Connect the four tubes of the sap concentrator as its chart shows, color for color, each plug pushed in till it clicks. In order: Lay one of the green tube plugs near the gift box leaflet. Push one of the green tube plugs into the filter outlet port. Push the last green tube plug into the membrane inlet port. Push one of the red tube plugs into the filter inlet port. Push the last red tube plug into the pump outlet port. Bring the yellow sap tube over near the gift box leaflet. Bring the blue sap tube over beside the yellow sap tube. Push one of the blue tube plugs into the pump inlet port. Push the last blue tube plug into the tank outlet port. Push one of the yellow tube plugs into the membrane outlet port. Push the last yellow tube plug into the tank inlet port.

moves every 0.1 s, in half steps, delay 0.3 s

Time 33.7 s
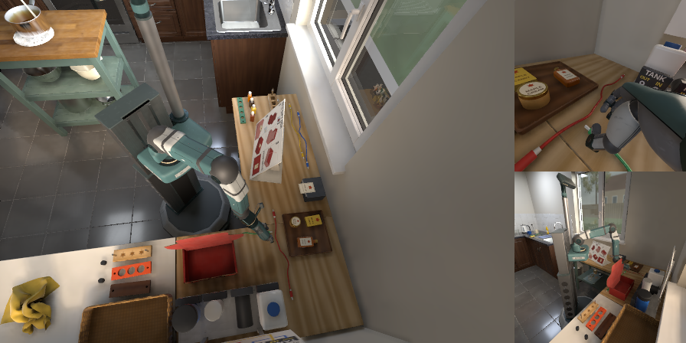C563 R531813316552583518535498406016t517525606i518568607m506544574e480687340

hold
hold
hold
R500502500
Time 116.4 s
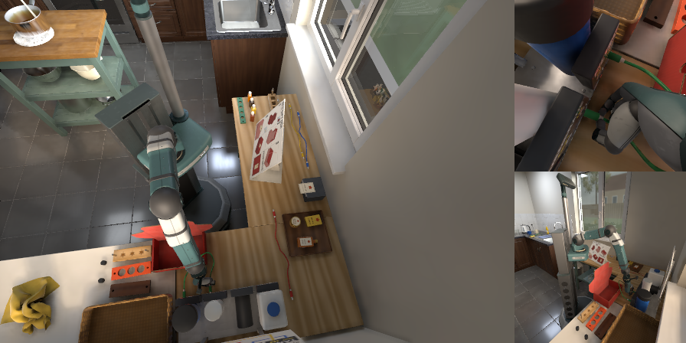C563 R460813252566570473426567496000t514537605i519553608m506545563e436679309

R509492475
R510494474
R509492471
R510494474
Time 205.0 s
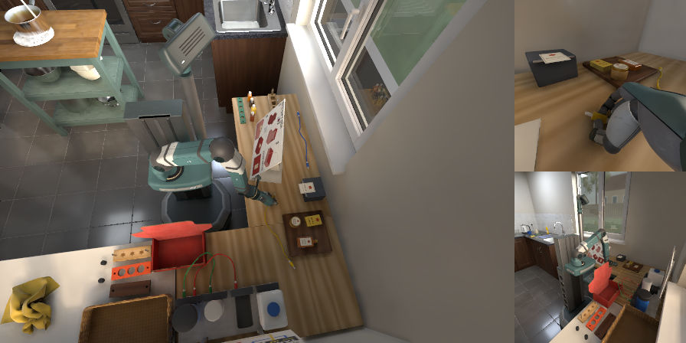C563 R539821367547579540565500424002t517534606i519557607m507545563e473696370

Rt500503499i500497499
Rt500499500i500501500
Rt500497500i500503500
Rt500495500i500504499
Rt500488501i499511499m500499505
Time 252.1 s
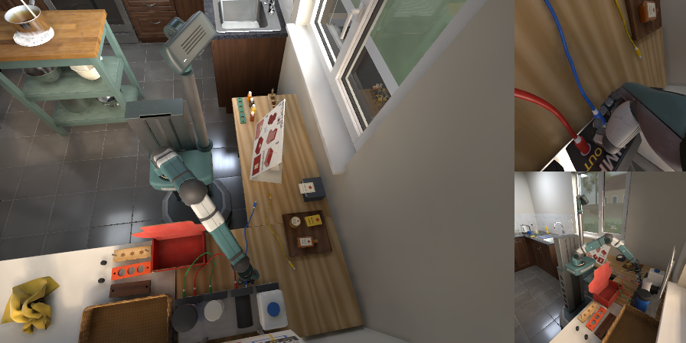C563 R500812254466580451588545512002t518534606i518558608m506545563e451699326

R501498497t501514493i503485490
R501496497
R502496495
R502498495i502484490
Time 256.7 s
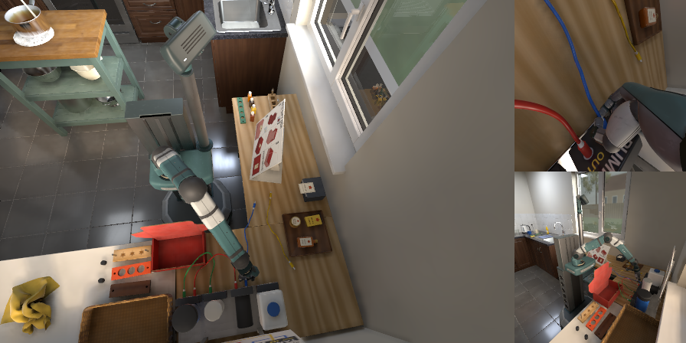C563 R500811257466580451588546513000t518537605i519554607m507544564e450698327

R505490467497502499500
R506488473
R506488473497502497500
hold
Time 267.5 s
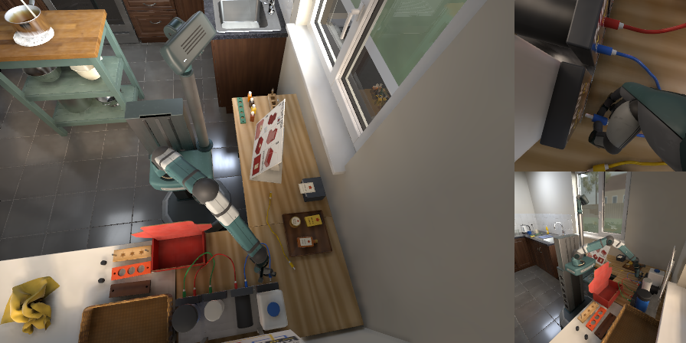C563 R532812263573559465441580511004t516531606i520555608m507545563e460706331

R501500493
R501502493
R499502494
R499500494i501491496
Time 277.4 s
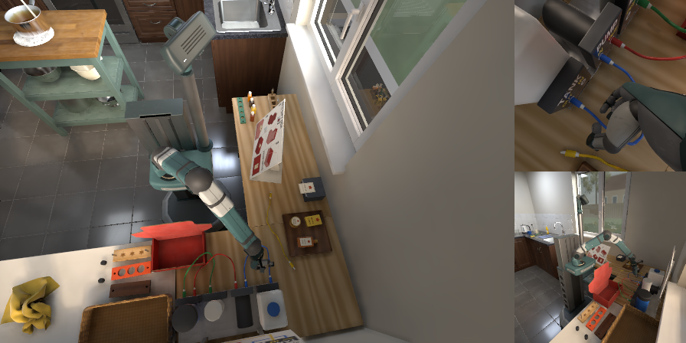C563 R529801274578562492439574472013t517527606i517567608m506544574e455692337

R529490507469428514500
R531494506469430514500
R530496504467430514500
R528496503466432513500
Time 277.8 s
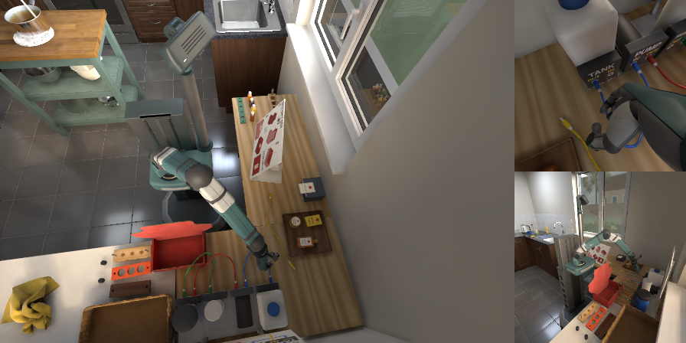C563 R536798279569570519460559429013t518527606i517567608m506544574e456692338

R528498503464432513500
R529498502463432516500
R529500501463432516500
R527502501462434517500
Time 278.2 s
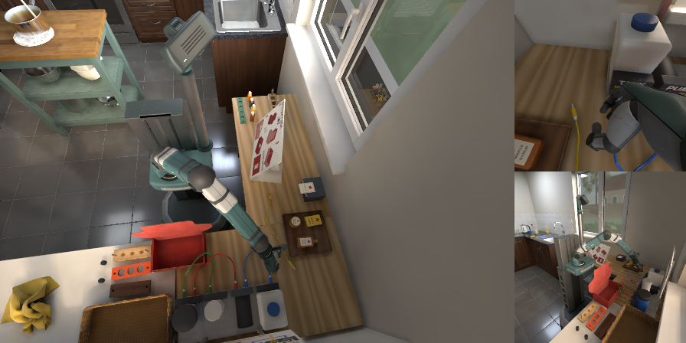C563 R541797280548582531499535406013t518527606i517567608m506544574e459695338

R527502501462434517500t500497501i500503500
R529504501460436518500
R529508501460436518500
R528508499458436518500
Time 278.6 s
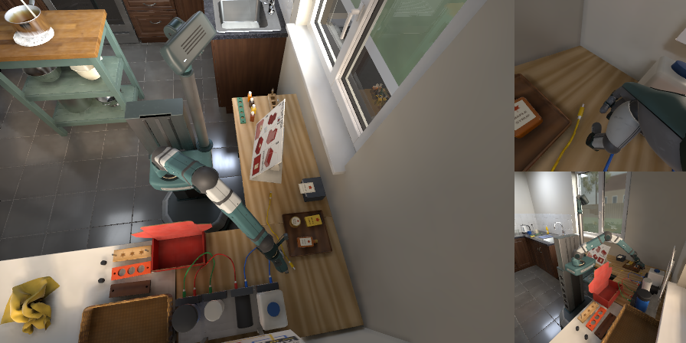C563 R546798280522595523544511411013t518527606i517567608m506544574e462698338

R525508498456438519500
R525510498456440519500
R527512497456442519500
R524512496460448518500
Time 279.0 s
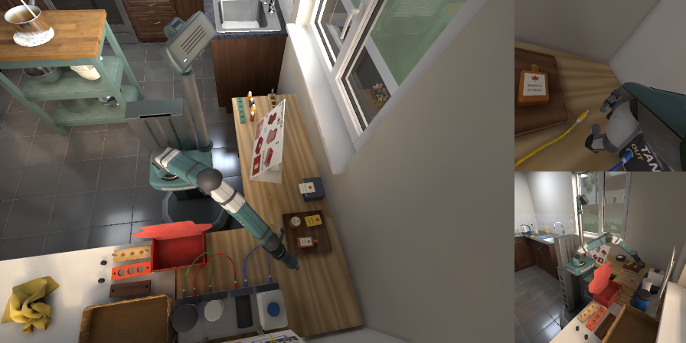C563 R552800278503600498580497440017t518524607i517570608m506544574e465703339

R520512496463456516500
R514508496473466512500
R510506498480476509500
hold
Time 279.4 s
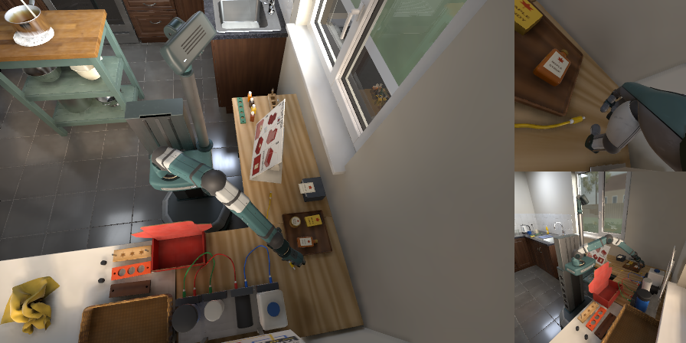C563 R557802276496594467598497479017t518524607i517570608m506544574e468707339

R500500500496496500500
hold
hold
hold
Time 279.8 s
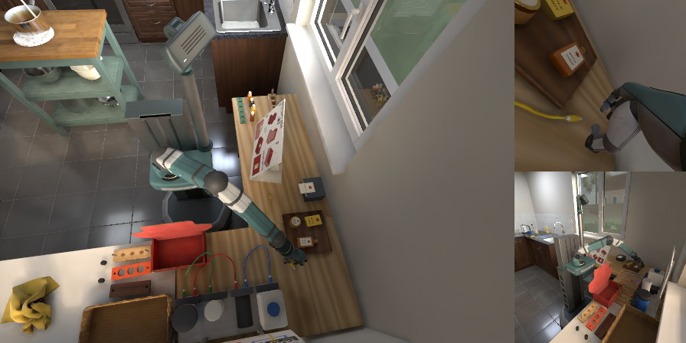C563 R559803275497589455600500494017t518524607i517570608m506544574e469708340

R502520499503502501500
R503542497
R505554496502502499500
R503554497502502499500
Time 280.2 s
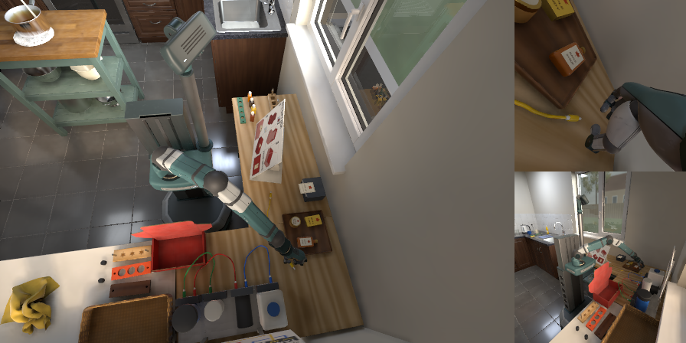C563 R559804275497589455600500494017t518524607i517570608m506544574e469709340

R501546497
R501538497
R502532499
R498526501
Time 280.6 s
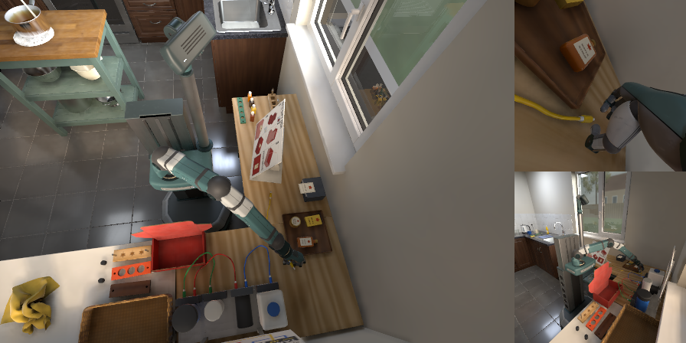C563 R559816274497590456600500493017t518524607i517570608m506544574e472718338

R489516496497500499500
R481504491496498500500
R475502489494498501500
R473502488494498501500t500502500i500499500
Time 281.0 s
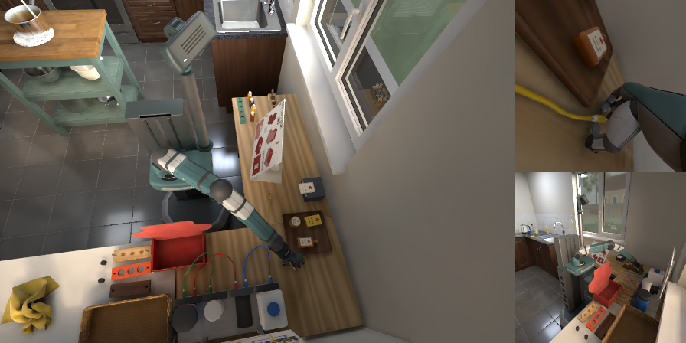C563 R559821274497590456600500493017t518524607i517570608m506544574e472721337

R473504488492496501500t500504499i500496499m500500499
R470504487492496501500t500508497i501492497m500500497
R468502488492498501500t501510496i502490496
R471502489492498501500t501509497m500500497
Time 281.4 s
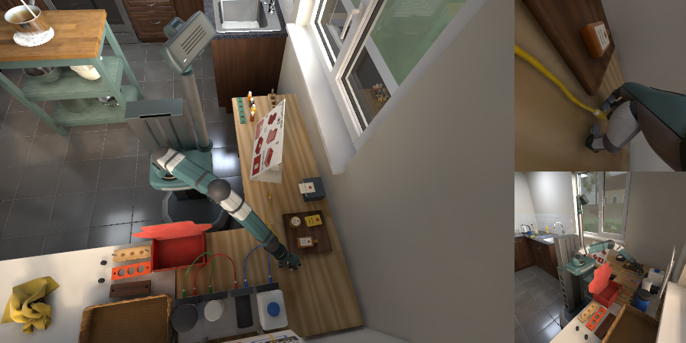C563 R554821272498587451600500495015t517526606i517569607m506544574e470718336

R474500490491498500500i501495499m500500497
R476498491494498501500t500500501i500499501m500500497
R482500495t500498501m500500497
R492502497498500501500t500499501m500500497
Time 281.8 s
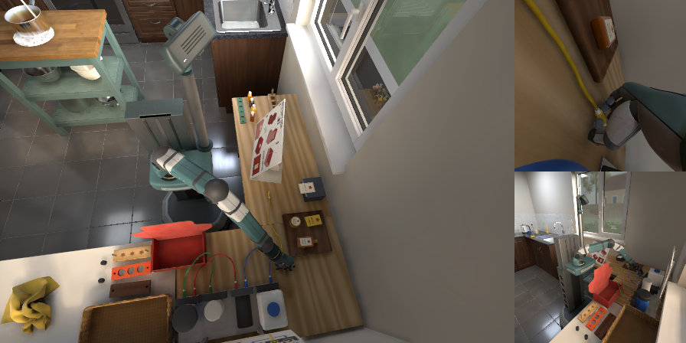C563 R548821269499584446600499497002t518535604i519561605m506544570e468715335

R497502497t500502500i500497500m500500497
R497502497t500504500i500496500m500500497
Rt500505499i500496499m500500497
R497502499t500505498i501495498m500501498
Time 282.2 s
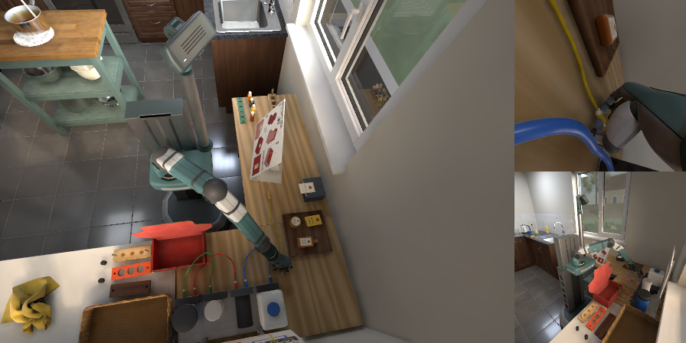C563 R546821268499583444600500497003t518534604i518561606m506544566e468714334

Rt500506497i501494497
Rt501507497i502493497
hold
Rt501509496i502491496
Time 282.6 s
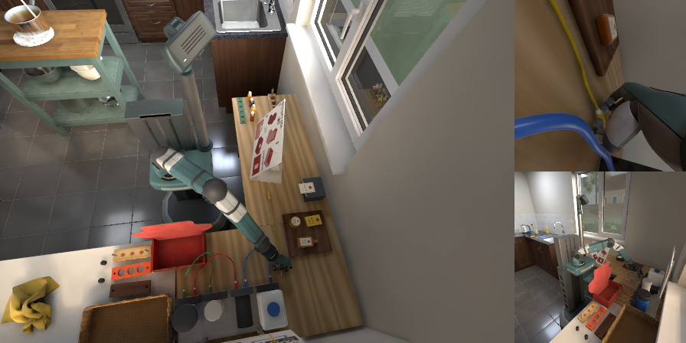C563 R545821268499583444600500497002t518535605i518560606m506544563e467714334

hold
R497490503i501490495
R496466506t501509496
R491436510t500508497i500491496
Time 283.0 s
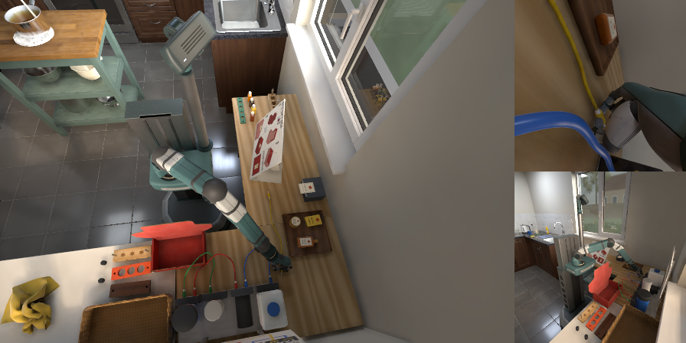C563 R545821268499583444600500497002t518536605i519560607m506545563e467714334

R482416514503500503500t500504499i500494498m500501499
R462418517508502508500t500503499i500495498
R438434518511506510500t500505498i501495497
R420452516513508514500t500506497i501494496
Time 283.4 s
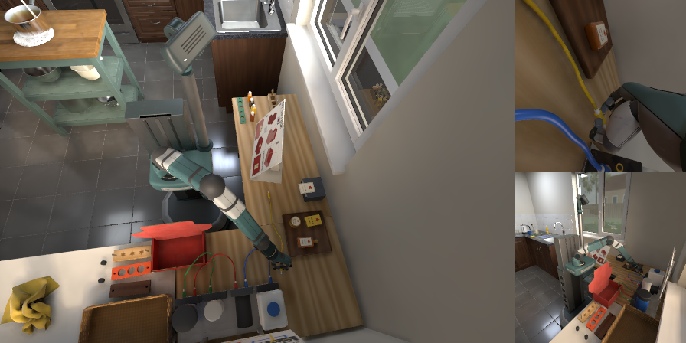C563 R543809270498583445600501497002t518535606i518560607m506545563e464703337

R409466512514508516500t501507497i502492496
R402478506513506519500t501508496i502491495m500500501
R402486500509504520500t501509495
R398492492506500519500t501510495i502490494
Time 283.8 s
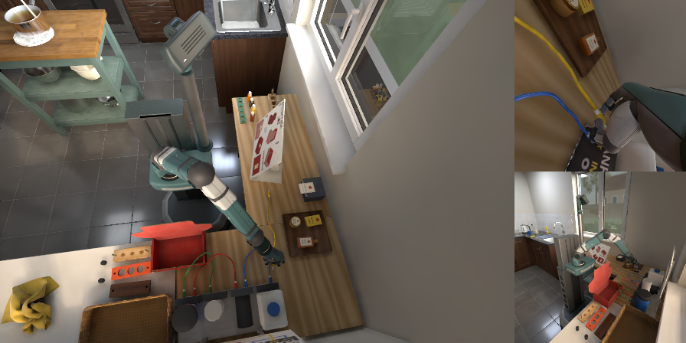C563 R527798274488587452599510493002t518535606i518560607m506546562e455689341

R399496488504498520500t501511495i502489494
R399500483503496521500
R399502479503494521500
R398506477503494521500
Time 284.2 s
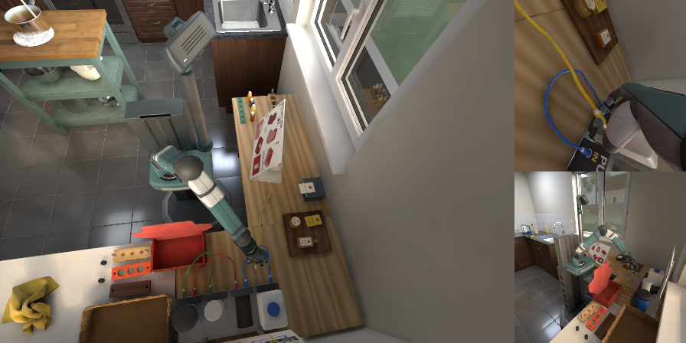C563 R506796274475586456597524493001t518536605i520559607m506546563e446681341

R399512474503492521500
R408524469502490519500
R419540459502488519500
R437552451501486517500t501508496i500491494
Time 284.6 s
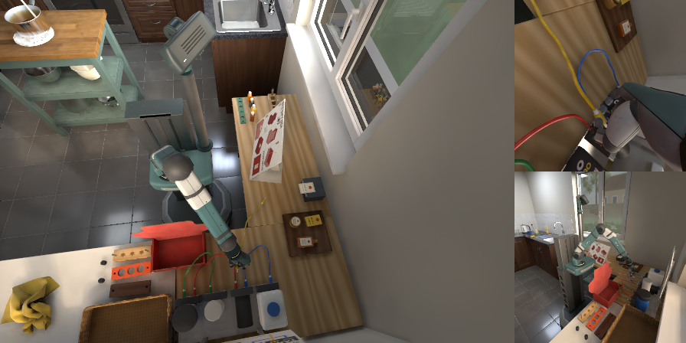C563 R484797269465582455592538499001t518536605i520559607m506546563e439678339

R456556445500486515500t501504498i500494496m500500499
R476550450500488511500t500503499i500495497
R490536458499492507500
R497518473499494503500t500505498i501494497
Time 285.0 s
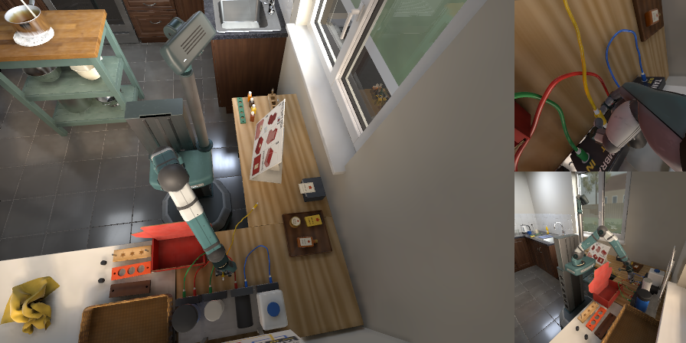C563 R470807260460578452587549508002t518536606i518559607m506546563e437685329

R500506489t500505498i501495497
hold
hold
hold
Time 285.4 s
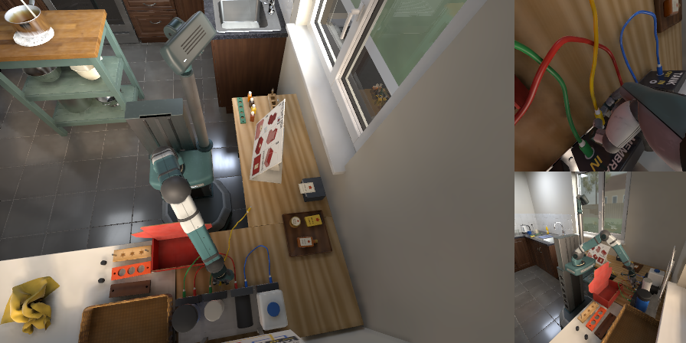C563 R469812253460577450584552512003t518535606i519559607m506546562e438690325

hold
R500500500500500500500
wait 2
R501494497490494498500
R502488495485490496500
R501490497488492499500
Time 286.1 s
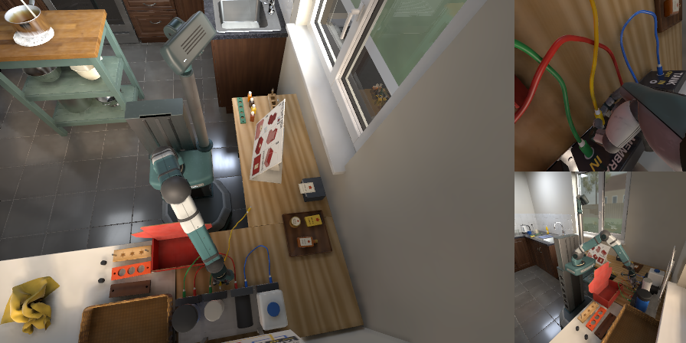C563 R469812253460577450585552512003t518535606i519559607m506546562e438690325

hold
hold
hold
R500500500
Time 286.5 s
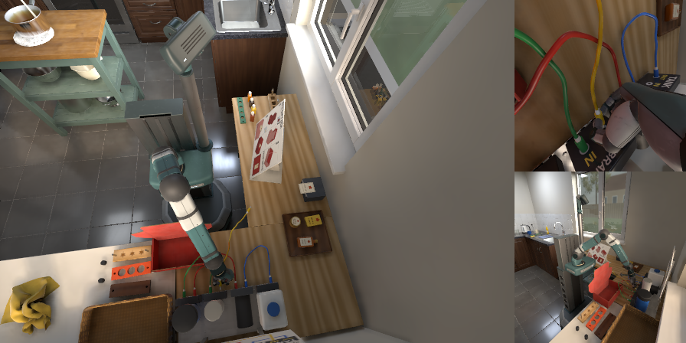C563 R470810252464573443585552512003t518535606i519559607m506546562e437688326

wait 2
R501500497
R501502493
R501504493
R502502495
R502500495
